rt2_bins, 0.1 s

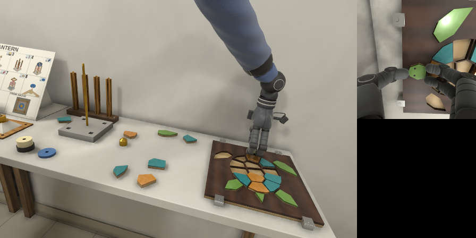R 546 -1098 25, 0 0 -100, -95 33 0, 35, tips 0 -29 158, 15 29 160, -15 28 160. Base. Camera -91 -711 409, 91 -13 -39, -9 -99 11

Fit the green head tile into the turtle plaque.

0 128 128 128 128 128 128 201 128 126 128 128 128 128 128 129 129 128 128 128
